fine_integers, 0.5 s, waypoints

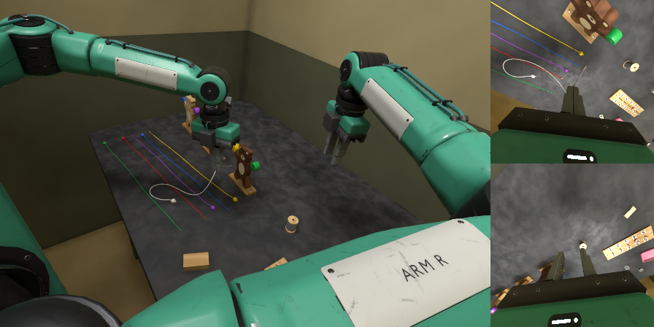R 666 -391 235, 1 0 -100, -84 -54 -1, 31. L 577 -122 163, -6 -10 -99, -10 -99 11, 0. Camera 81 -345 596, 76 23 -61, 35 -93 10
66640,-39084,23500,-27471,15065,-160,3102,57680,-12188,16349,30286,-1603,-787,0

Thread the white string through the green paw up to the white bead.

66583,-40451,21892,-30399,7778,-97,1202,58897,-17572,15639,29979,-3883,-946,32
